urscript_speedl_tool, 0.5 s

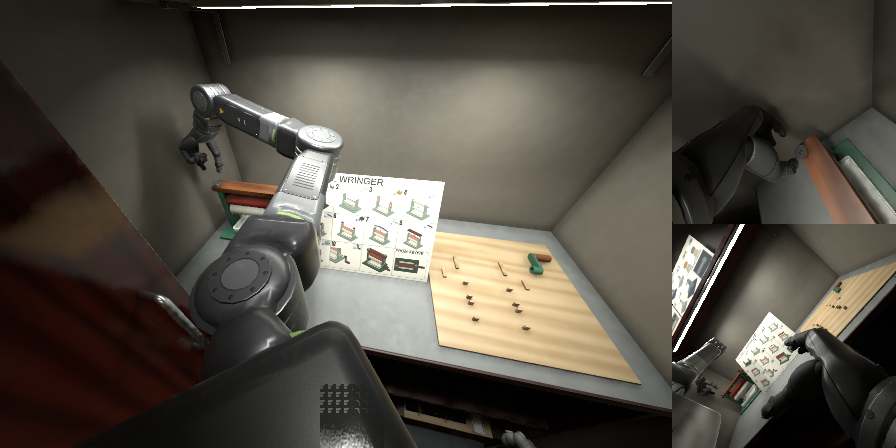R 197 406 -11, -68 -6 73, 73 -3 68, 96, tips 15 -12 123, 21 106 124, 4 106 125, -13 107 122, -28 104 102. L -389 328 638, 0 100 0, 96 -1 -27, 25, tips 15 -19 124, 15 -74 125, 6 -43 74, -10 -40 66, -21 -39 59. Base. Head 63 41. Camera 587, 0 66 75, 100 0 0

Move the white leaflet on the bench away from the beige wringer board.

speedl(in_tool([0.000, 0.001, -0.002, 0.00, 0.00, 0.00]), a=5) # right
rq_move(0) # right
set_thumb([0.000, 0.000, 0.000]) # right
set_index([0.000, 0.000, 0.000]) # right
set_middle([0.000, 0.000, 0.000]) # right
set_ring([0.000, 0.000, 0.000]) # right
set_little([0.000, 0.000, 0.000]) # right
speedl(in_tool([0.009, 0.135, -0.064, -0.01, -0.01, 0.31]), a=5) # left
rq_move(190) # left
set_thumb([0.000, 0.000, 0.000]) # left
set_index([0.000, 0.000, 0.000]) # left
set_middle([0.000, 0.000, 0.000]) # left
set_ring([0.000, 0.000, 0.000]) # left
set_little([0.000, 0.000, 0.000]) # left
set_base([0.000, 0.000, 0.000])
set_head([0.00, 0.00])
